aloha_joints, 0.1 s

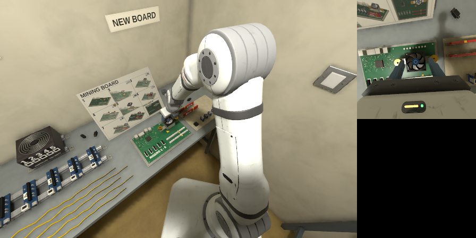R joints -36 25 119 14 18 -26, 477 321 97, 22 25 -94, 76 -65 0, 64. Torso joints 524. Base. Head 11 51. Camera -1 166 694, 62 12 -78, 20 -98 0
[-0.624, 0.441, 2.068, 0.249, 0.314, -0.458, 0.59, 0.524, 0.000, 0.000, 0.000, 0.199, 0.887]

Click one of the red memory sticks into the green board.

[-0.597, 0.435, 2.057, 0.151, 0.311, -0.217, 0.26, 0.524, 0.000, 0.000, 0.000, 0.198, 0.886]
